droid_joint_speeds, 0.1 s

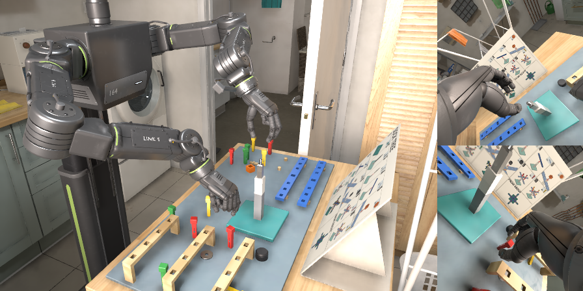R joints 76 45 -105 106 35 -55 76, 535 -151 945, 0 0 -100, 99 13 0, 19, tips 13 18 104, 13 61 105, 5 37 62, -8 34 55, -18 33 50. L joints 99 12 -102 87 63 -70 80, 586 -38 1120, 0 -1 -100, -100 5 0, 31, tips 13 -17 104, 20 -61 105, 5 -61 105, -8 -34 55, -18 -32 50. Torso joints 835. Base. Camera 860 -811 1476, -41 80 -43, 89 45 -2

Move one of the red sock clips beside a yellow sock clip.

[-0.06, -0.15, 0.12, -0.19, 0.05, -0.43, 0.46, 0.77, 0.000, 0.000, 0.000, 0.000, 0.000, 0.000, 0.000, 0.000, 0.000, 0.000, 0.000, 0.000, 0.000, 0.000, 0.000, 0.00, 0.00, 0.00, 0.00, 0.00, 0.00, 0.00, 0.61, 0.000, 0.000, 0.000, 0.000, 0.000, 0.000, 0.000, 0.000, 0.000, 0.000, 0.000, 0.000, 0.000, 0.000, 0.000, -0.002, 0.000, 0.000, 0.00]
